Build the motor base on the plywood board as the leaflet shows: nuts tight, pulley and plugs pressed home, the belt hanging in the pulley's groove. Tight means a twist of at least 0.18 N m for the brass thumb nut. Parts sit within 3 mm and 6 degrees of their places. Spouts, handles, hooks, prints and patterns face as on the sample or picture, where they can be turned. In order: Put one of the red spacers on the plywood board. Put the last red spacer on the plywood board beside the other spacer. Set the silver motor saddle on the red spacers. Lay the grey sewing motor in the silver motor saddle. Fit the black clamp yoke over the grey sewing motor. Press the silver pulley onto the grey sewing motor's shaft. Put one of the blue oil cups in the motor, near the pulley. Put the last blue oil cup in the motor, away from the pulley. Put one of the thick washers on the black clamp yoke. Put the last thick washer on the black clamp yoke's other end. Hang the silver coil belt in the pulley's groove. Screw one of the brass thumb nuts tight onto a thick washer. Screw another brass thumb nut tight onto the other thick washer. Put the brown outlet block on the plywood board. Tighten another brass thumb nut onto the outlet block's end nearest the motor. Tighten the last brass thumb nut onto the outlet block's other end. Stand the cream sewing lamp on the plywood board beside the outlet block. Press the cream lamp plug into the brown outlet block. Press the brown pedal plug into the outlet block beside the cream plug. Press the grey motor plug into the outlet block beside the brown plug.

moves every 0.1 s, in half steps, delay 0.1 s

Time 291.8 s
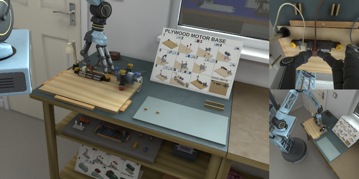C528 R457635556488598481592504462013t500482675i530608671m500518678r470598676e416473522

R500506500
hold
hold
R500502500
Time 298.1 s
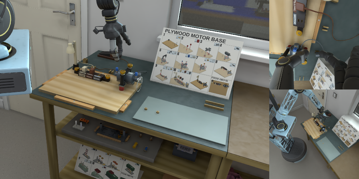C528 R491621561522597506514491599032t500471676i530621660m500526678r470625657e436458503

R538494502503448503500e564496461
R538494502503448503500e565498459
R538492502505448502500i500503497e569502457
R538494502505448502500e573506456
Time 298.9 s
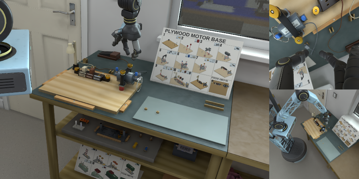C528 R506618563507597523439486578032t500471676i530619662m500526678r470625657e464459486

R512498502503484501500i500506494
hold
hold
hold
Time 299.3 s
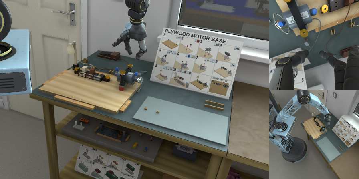C528 R510617564502597525427485566032t500471676i530618663m500526678r470625657e471461482

hold
R516498502501476502500
R534498504503452503500
R546510503503442503500
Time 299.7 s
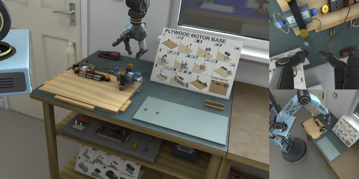C528 R510617564500597525423484562032t500471676i530619662m500526678r470625657e474462481

R540528503503444503500
R526558505503460503500
R514582503503482501500
R504576500
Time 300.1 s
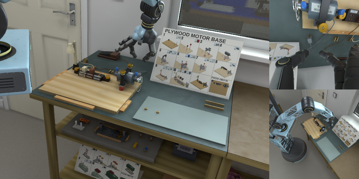C528 R518623564489596525406482528032t500471676i530619662m500526678r470625657e491475473

R500554500
R500526500502500499500
R499508498
R499500498500500500500
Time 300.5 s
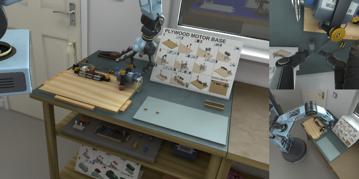C528 R519636565488596525405481526032t500471676i530619662m500526678r470625657e496483476

hold
hold
R500506500500490500500
R499514498500478500500e513520499
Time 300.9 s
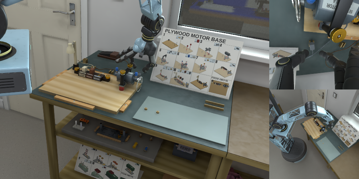C528 R519636564488596525405481526032t500471676i530619662m500526678r470625657e496483476

R500526496500478500500
R501532497500482500500
R501530497
R500524500
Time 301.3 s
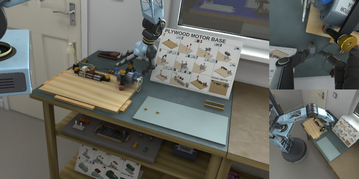C528 R519641564484596523402481511032t500471676i530619662m500526678r470625657e499489476

R498514501
hold
Ri500506494
hold
Rt500501500i500506495m500498500
Rt500504500m500495500
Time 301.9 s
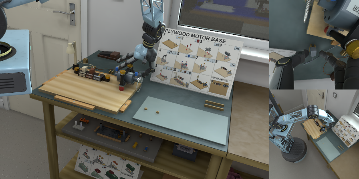C528 R519644564484596523402481511032t500471676i530619662m500526678r470625657e500491477

Rm500495500
Rt500504500m500495500
Rt500504500m500495500
Rt500504500m500495500
